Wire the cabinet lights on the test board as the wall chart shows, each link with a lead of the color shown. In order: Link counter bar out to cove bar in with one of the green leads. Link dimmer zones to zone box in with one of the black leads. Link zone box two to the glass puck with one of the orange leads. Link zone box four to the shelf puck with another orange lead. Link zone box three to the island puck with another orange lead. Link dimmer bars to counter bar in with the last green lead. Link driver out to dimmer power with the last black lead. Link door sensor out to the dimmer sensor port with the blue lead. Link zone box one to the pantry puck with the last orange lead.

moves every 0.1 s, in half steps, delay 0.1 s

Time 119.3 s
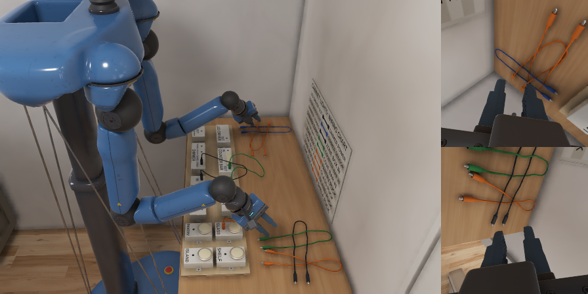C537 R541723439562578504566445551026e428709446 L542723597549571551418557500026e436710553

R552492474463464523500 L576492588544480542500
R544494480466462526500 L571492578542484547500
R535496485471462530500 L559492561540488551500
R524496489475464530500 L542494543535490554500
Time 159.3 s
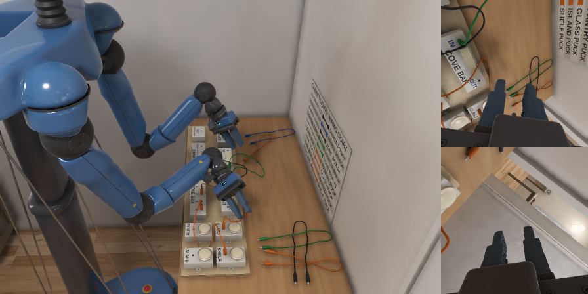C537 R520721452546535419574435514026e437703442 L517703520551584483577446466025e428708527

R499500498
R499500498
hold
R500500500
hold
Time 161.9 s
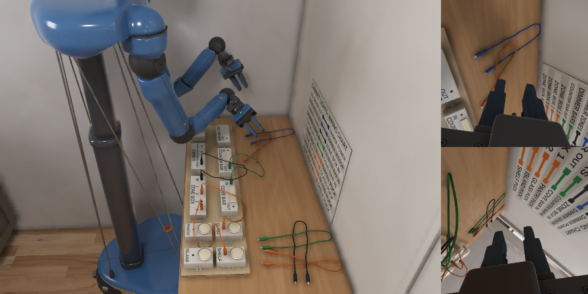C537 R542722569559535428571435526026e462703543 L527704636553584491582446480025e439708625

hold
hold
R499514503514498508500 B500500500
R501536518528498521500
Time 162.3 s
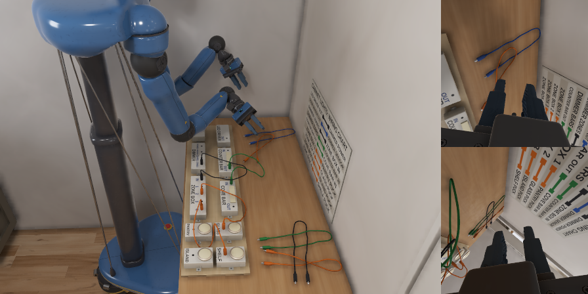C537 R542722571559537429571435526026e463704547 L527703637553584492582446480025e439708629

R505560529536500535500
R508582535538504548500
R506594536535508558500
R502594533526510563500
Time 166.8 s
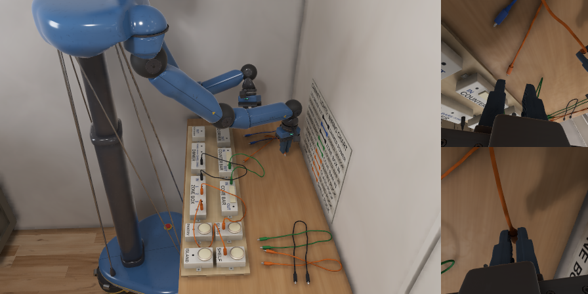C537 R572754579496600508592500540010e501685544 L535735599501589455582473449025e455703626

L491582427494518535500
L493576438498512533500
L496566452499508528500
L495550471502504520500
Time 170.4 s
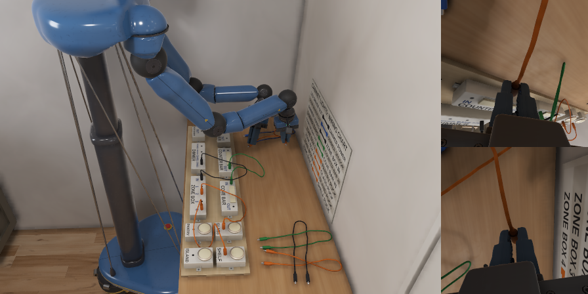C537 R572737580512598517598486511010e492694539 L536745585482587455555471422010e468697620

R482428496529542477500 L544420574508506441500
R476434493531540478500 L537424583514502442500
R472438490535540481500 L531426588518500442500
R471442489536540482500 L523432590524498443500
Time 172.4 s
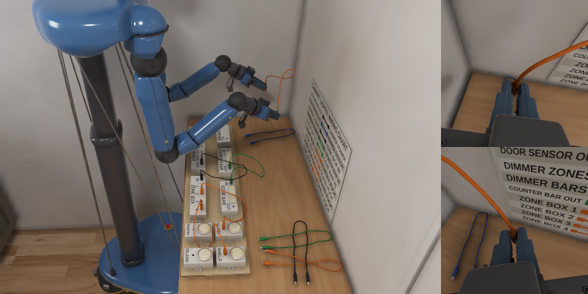C537 R559704574573553544552499415010e450710522 L553703636585553505506501400010e433709626

R500500500
B499498499
B496494498
B493489498
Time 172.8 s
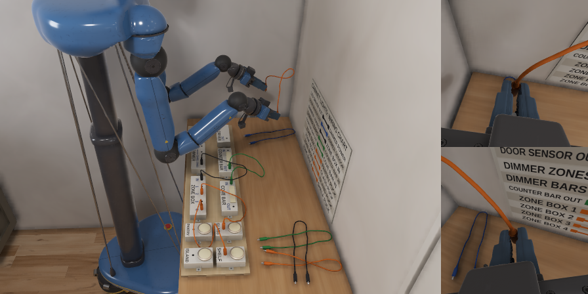C537 R559704574573553544552499415010e450710522 L553703635584553505506501400010e433709625

B491484497
B489479495
B486475493
B484472493
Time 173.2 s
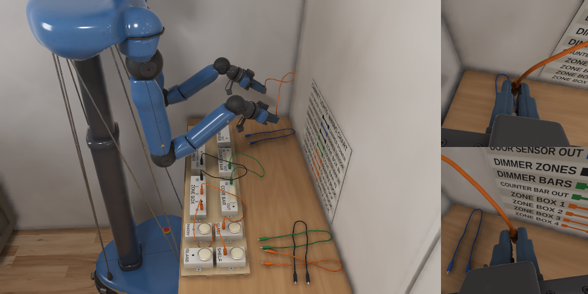C537 R556704565573553543551499414010e448710514 L551703627585553504505501400010e431709618

B482469492
B480466491
B479463490
B477460490
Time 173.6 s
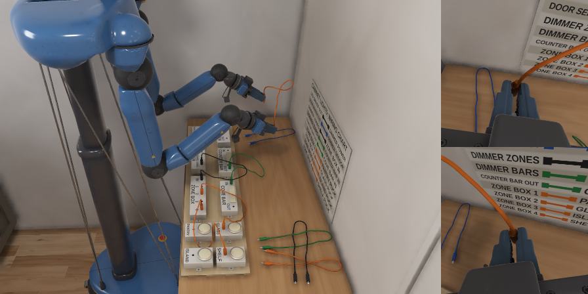C537 R552704546574553541549499413010e441710498 L548703608585553502502501400010e427709602

B476457489
B475456489
B474455489
B474455488
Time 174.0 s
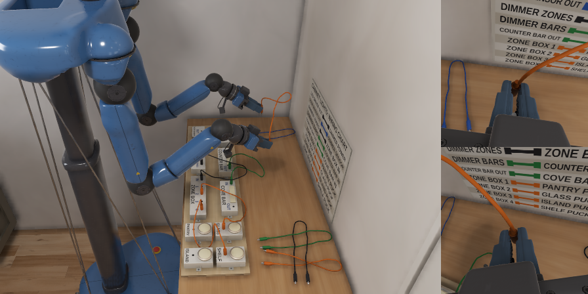C537 R544704521575553539546499411010e433710477 L543703583585553499499501400010e422709581

B474454488
B474455489
B474455489
B475456488
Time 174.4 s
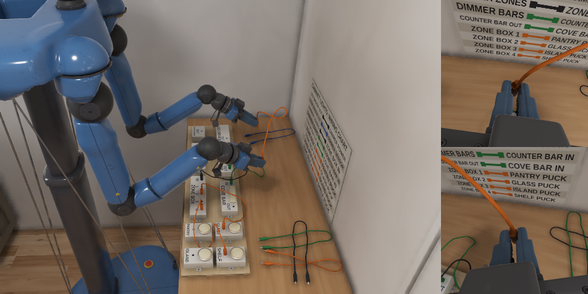C537 R535704494577553536543499410010e422710454 L536703556585553496495501400010e415709559

B475458489
B477460490
B478462490
B480465491
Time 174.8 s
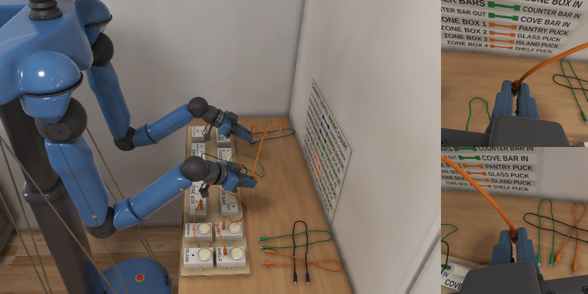C537 R526704468578553533540499408010e411710433 L529703530584553494492501400010e408709538

B482469492
B484472493
B486476494
B489480495
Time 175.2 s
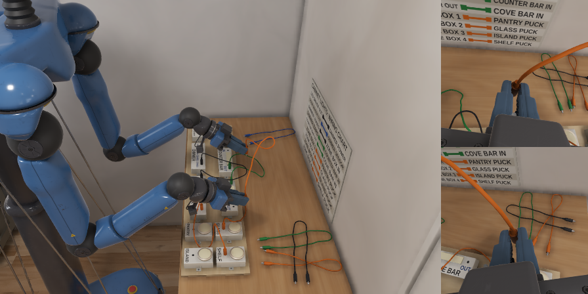C537 R518704450579553531538499407010e403710417 L523703512584553491489501401010e403709522

B491484496
B494488497
B496493498
hold
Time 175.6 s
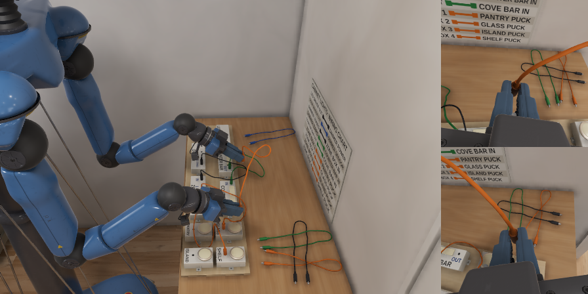C537 R514704441579553531537499407010e399710409 L519703503584553491488501401010e400709514

hold
R500504504 L500504504
R497524502499502503500 L497526502501500502500
R490548499 L490550499502500503500
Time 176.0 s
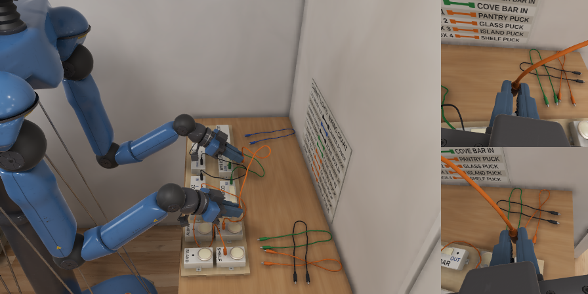C537 R514704440579553530536499407010e398710408 L519704502584553490488501401010e399709514

R473570497499502503500 L473570497
R453582498499502503500 L452582499503500501500
R432582501 L430582502503500501500
R418576504500498500500 L415574504503502501500
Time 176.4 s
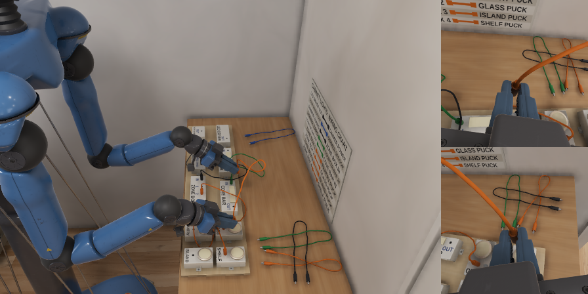C537 R509719440578555529535499406010e388710406 L514718502583555491488502401010e389710515

R410570502501496502500 L407566501
R409566500499496503500 L406562500500502500500
R419564499499496503500 L418566500497502502500
R431564499 L435568502496500505500
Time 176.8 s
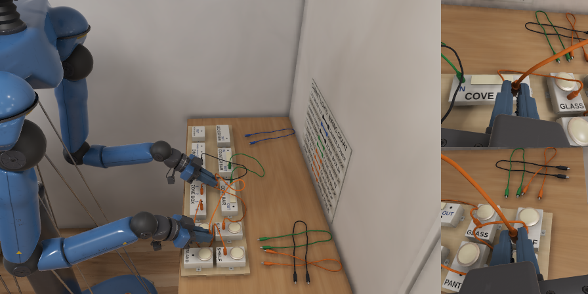C537 R489735440577556530536499407010e368706400 L494734502583555491487503401010e366707517

R452556499501498502500 L456560504496498505500
R472544499499498503500 L474546503
R488522500 L488526502499500503500
R498506501
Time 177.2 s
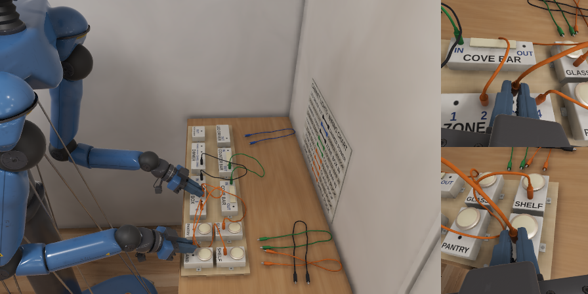C537 R478747440576557531538500408010e359703396 L483747503582557489487500401010e356704519

hold
hold
hold
hold
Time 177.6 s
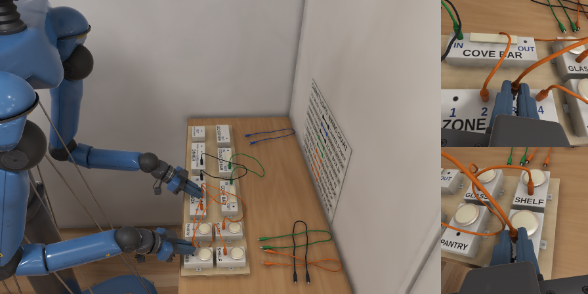C537 R478748440575558531538500408010e359703395 L482748503581558489487500401010e356704518

hold
R499498498
hold
hold
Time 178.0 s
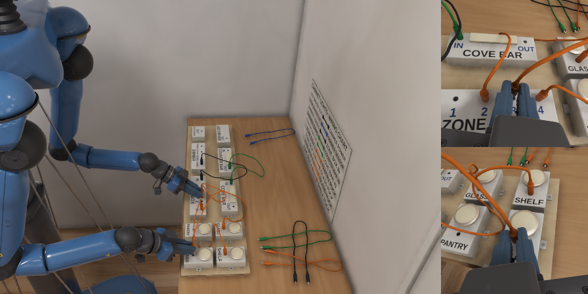C537 R478747440576558531538500408010e358703395 L482748503581558489487500401010e356704518

hold
R499506498 L498504497499500498500
R498514497502500499500 L497510495
R498514497 L498512497
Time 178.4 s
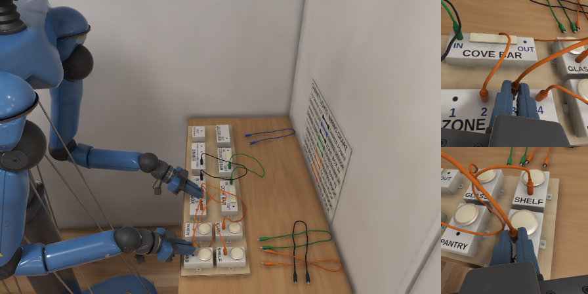C537 R477748440576558531538500408010e358703396 L482748502581557489487500401010e356704519

R499514498 L499514498
R497516499498500501500 L498514501499500503500
R496518497497500504500 L497516502
R496524497 L496524500500500504500
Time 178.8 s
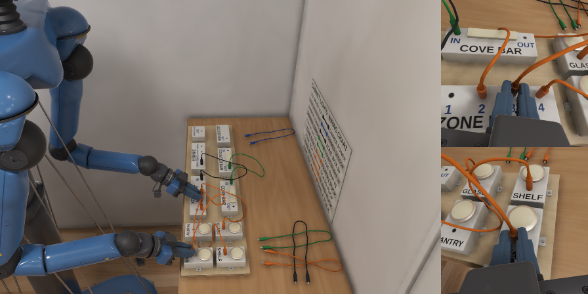C537 R477751439576557532538500408010e358703396 L482750502581557489487500401010e356704519

R495528496498500505500 L494528501501500506500
R495526496 L494526501
hold
L498518501
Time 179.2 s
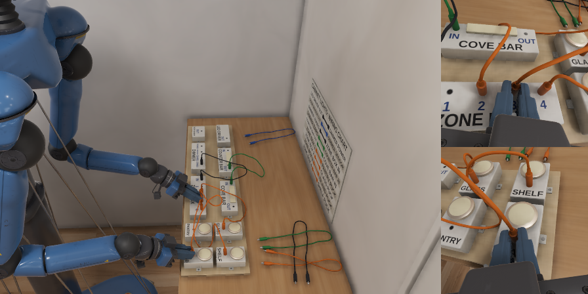C537 R477753439576556532539500408010e358703396 L481753502582557489487499401010e356704519

hold
hold
hold
hold
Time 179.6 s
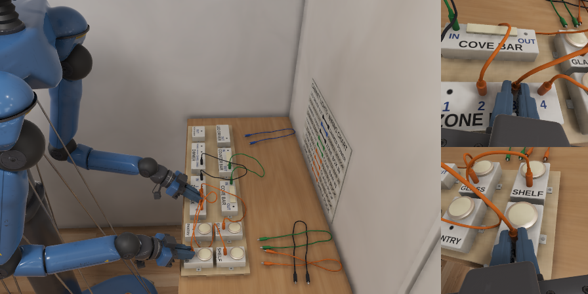C537 R477753439576556532539500408010e358703396 L481753502582557489487499401010e356704519

hold
hold
hold
hold
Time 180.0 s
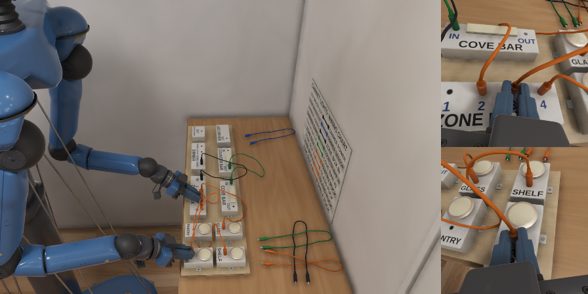C537 R477753439576556532539500408010e358703396 L481753502582557489487499401010e356704519

R499508498497502504500 L500508500500500504500
R502500499 L503498498501500502500
R502498499499500503500 L503496498
hold
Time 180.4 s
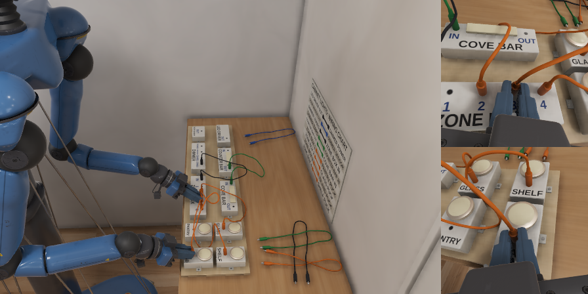C537 R477753439575558531538500407010e358703396 L482753502581558489487500401010e356704519

L503496498499500498500
hold
hold
hold
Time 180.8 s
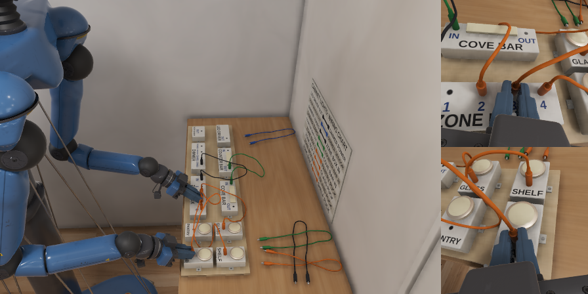C537 R477753439575558531538500408010e358703396 L482753502581558489487500401010e356704519

L500500500500500500500
hold
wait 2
R502498499501500497510 L500500500500500500510
R502498499501500497509 L500500500500500500509
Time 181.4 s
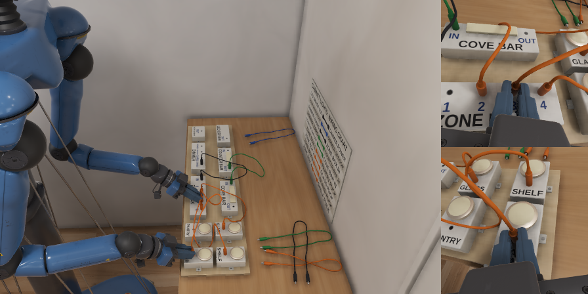C537 R477753439575558531538500408010e359703396 L482753502581558489487500401010e356704519

hold
hold
hold
hold
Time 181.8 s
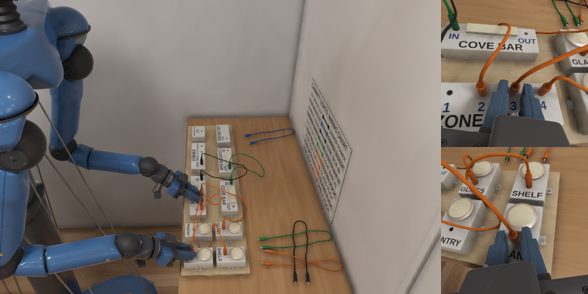C537 R477752439576557532538500408019e358703396 L482753502581558489487500401019e356704519

R489498497498500501500 L491496500
R471488489 L470484503
R455470481497500504500 L453466506503502501500
R450446480497500506500 L447442511509506504500
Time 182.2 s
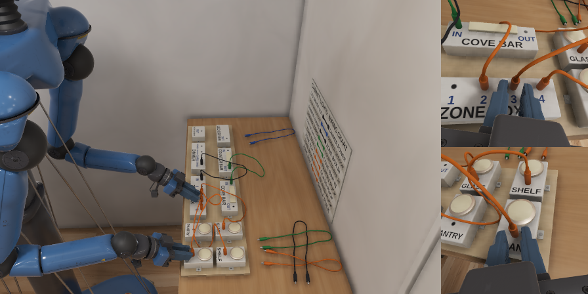C537 R473751438575558531538500408019e356702395 L478750503580558489487500401019e353703519

R465426483494500510500 L462426521520510507500
R501418493488498516500 L498416542532512512500
R536424503484500520506 L534418561539512517506
R562436509484504525500 L556432576540512523500
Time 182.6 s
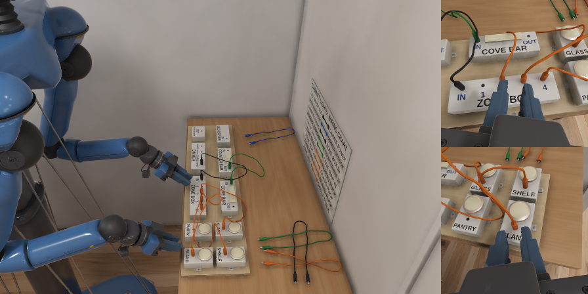C537 R468734435569567527539497408019e351699394 L472733509576565494478517404019e347701517

R574450509483508530500 L565448585539514529500
R572464510481512536500 L565460585537520537500
R559474511480516538500 L554470573530526541500
R539484508481516540500 L534482550519528542500
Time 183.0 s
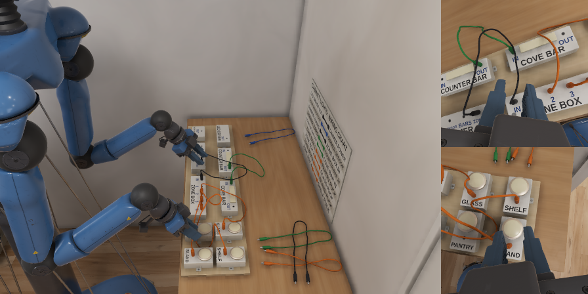C537 R483724437553584513533493406025e380709403 L486723527558581505459535416025e375709513

R521490504484514534500 L516490525510524535500
R506494503492508518500 L505494509505514518500
hold
R496498497
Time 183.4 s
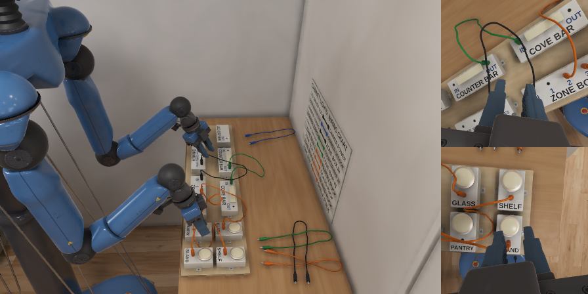C537 R488723438536593501527491404025e402709412 L489721532542591504441530425025e397709517

hold
hold
hold
R504502503 L503502501
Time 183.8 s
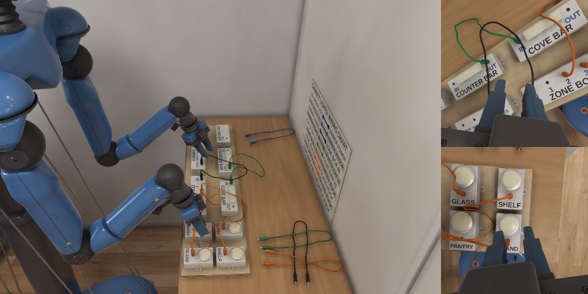C537 R487723438536593501527491404025e403709412 L489721532542591504441531425025e397709517

hold
L500500500
hold
R500500500 L500498500
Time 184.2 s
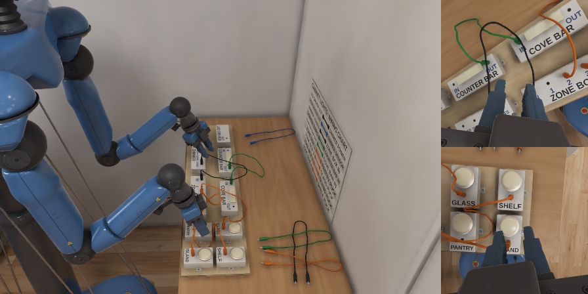C537 R488723438536593501527491404025e403709412 L489721532542591504441530425025e397709517

hold
B502502499
B507505497
B513509494
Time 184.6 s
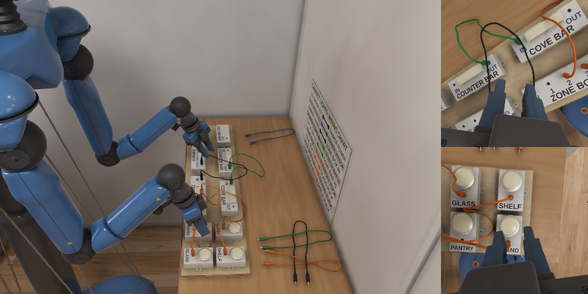C537 R488723438536593501527491404025e403709412 L490721532542591504441531425025e398709517

B518514492
B523518490
B527520488
B531523486
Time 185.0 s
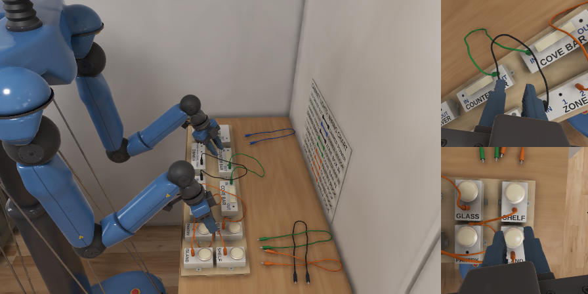C537 R496723442536593500524491403025e409709417 L500721535542591503439531427025e406709522

B534525484
R500500500 B536526483
B537527483
B538528483
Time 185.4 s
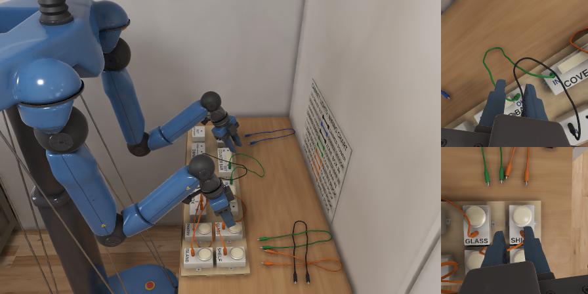C537 R510723447536593498520491402025e422709426 L519721541542591501435531430025e424709532

B537528483
B535526484
B533524485
B530522486
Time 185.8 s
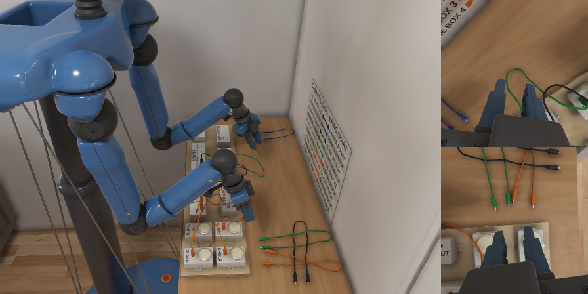C537 R525723453536593496515491402025e436709436 L539721546542591498432530433025e444709541

B526519488
B521516490
B516512493
B511508495
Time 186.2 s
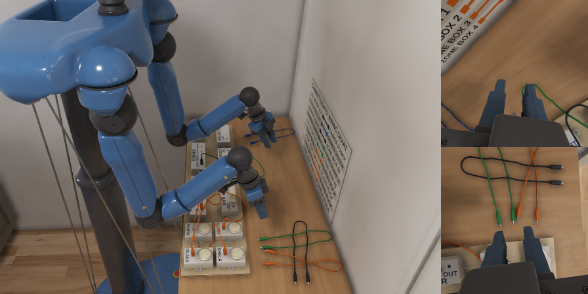C537 R536723456535593495511491401025e446709443 L553721548542591497430530436025e458709547

B505504497
hold
hold
hold
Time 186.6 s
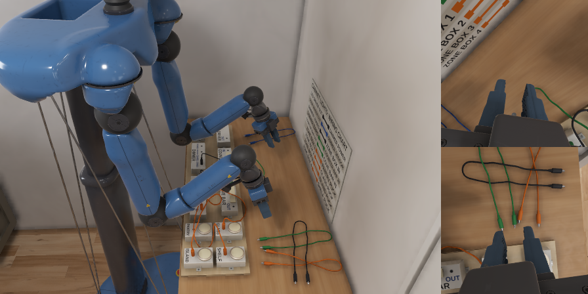C537 R537723456536593495510491401025e449709445 L555721548542591497429530436025e462709549

hold
hold
hold
hold
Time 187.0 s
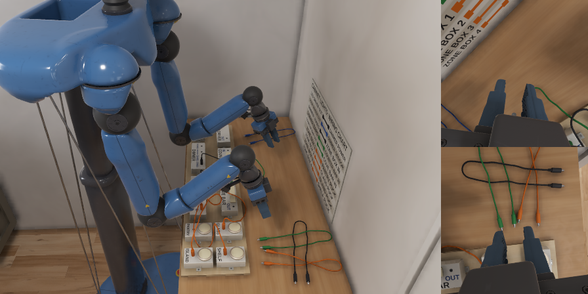C537 R537723456536593495510491401025e449709445 L555721548542591497429530436025e462709549

hold
R500502500484502500500
R501506502468502500500
R507512508453502501500
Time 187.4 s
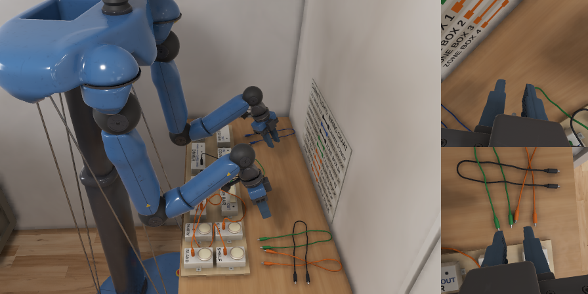C537 R537724456536593487510482402025e449709445 L554721548542591497429531436025e462709549

R513520511440500503500
R515530515433498507500
R518536515433498512500
R520540516436498517500
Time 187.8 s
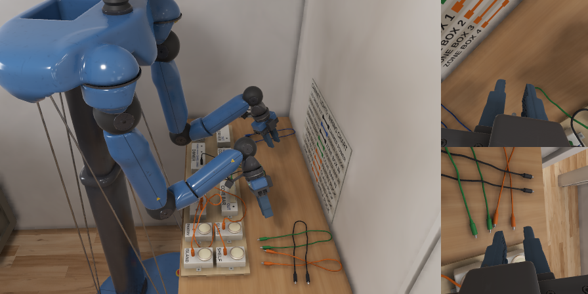C537 R540729459532578447512441420025e454708451 L555721548542591497429530436025e462709549

R525542516440496520500
R525542516449494524500
R523544517458494528500
R515546515471498534500
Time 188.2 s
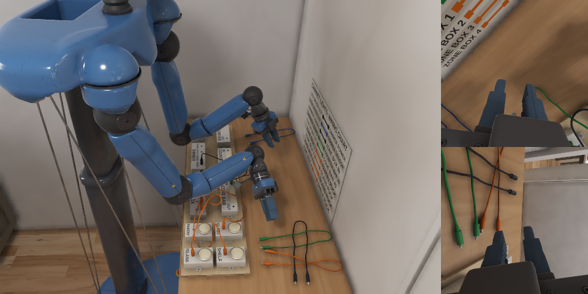C537 R545738462523553419526416452025e465703462 L555721548542591497429531436025e462709549

R506546510485504538500
R498546505496510543500
R493542504515520544500
R490536503533530543500
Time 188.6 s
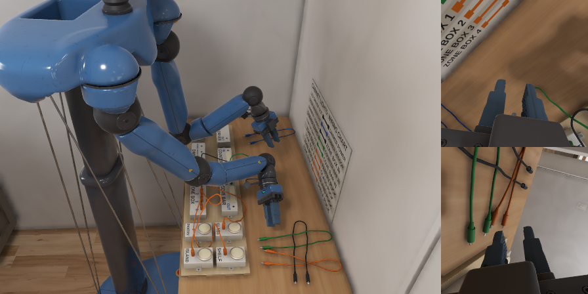C537 R546748464504549413549423459025e480693472 L555721548542591497429531436025e462709549

R489528501544536537500
R491522500551540529500
R493518499551542522500
R494516501551542517500
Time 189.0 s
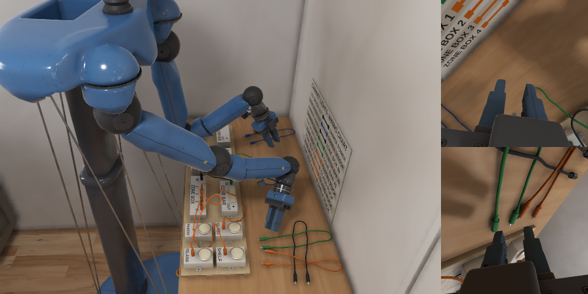C537 R545754465471569433550452428025e496681471 L555721548542591497429530436025e462709549

R494516501549542514500
R496514500545538511500
R497510499536530507500
R498506501525520504500
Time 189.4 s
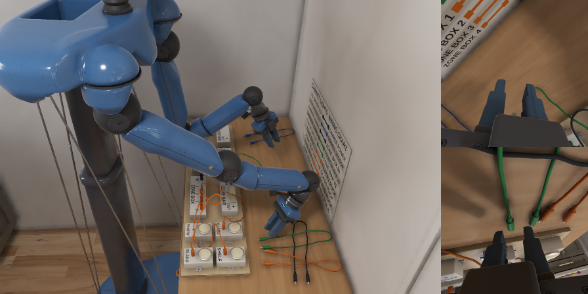C537 R543757465447581474528488405025e504677461 L555721548542591497429530436025e462709549

R498504501513510502500
hold
hold
R500498500500500500500
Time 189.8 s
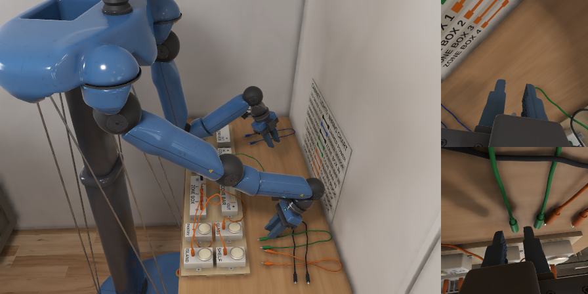C537 R543758465444582489518500402025e505677456 L555721548542591497429530436025e462709549

hold
R495506498
R487516498
R485522497
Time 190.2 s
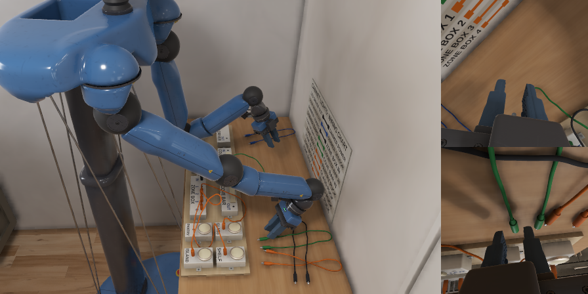C537 R543759465444582489518500402025e505678456 L555721548542591497429530436025e462709549

R483524498
R486520499
R492512498
R496506497
